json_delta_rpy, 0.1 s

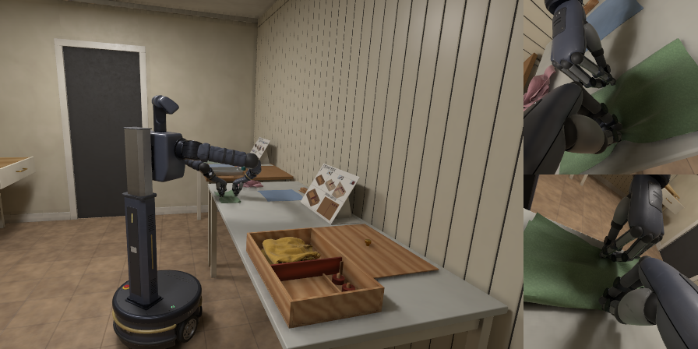R 480 -263 21, -4 11 -99, -34 93 12, 0, tips 15 47 124, 22 51 126, 6 48 125, -12 47 122, -28 49 110. L 416 -184 21, 6 -4 -100, -79 61 -7, 0, tips 14 -39 125, 21 -50 126, 2 -48 125, -12 -47 122, -27 -48 109. Base. Camera -1277 -1356 605, 87 45 -21, 46 -88 4

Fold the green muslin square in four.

{"right": {"position": {"x": -0.1, "y": -0.1, "z": 6.9}, "rotation": {"roll": 0.7, "pitch": -0.2, "yaw": -0.4}, "grip": 0.01}, "left": {"position": {"x": 0.2, "y": 0.3, "z": 6.1}, "rotation": {"roll": -0.7, "pitch": -1.2, "yaw": 0.0}}}
